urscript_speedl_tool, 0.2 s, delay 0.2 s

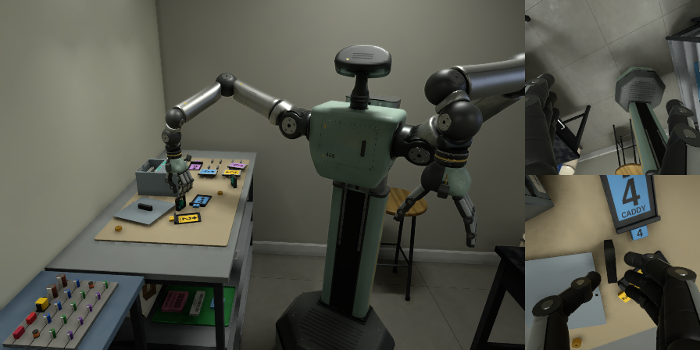R -337 621 1309, 7 100 -3, 92 -7 -39, 27, tips 0 -23 145, 23 22 146, 0 22 146, -23 22 146. L 388 388 660, 0 100 0, -83 0 55, 126, tips 0 76 145, 23 -74 147, 0 -74 147, -23 -74 147. Base. Camera 718, 1 39 92, 100 -2 0

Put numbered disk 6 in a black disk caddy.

speedl(in_tool([0.000, -0.005, 0.065, 0.00, 0.00, 0.00]), a=5) # right
rq_move(197) # right
set_thumb([0.000, 0.000, 0.000]) # right
set_index([0.000, 0.000, 0.000]) # right
set_middle([0.000, 0.000, 0.000]) # right
set_ring([0.000, 0.000, 0.000]) # right
speedl(in_tool([0.000, 0.000, 0.000, 0.00, 0.00, 0.00]), a=5) # left
rq_move(0) # left
set_thumb([0.000, 0.000, 0.000]) # left
set_index([0.000, 0.000, 0.000]) # left
set_middle([0.000, 0.000, 0.000]) # left
set_ring([0.000, 0.000, 0.000]) # left
set_base([0.000, 0.000, 0.00])
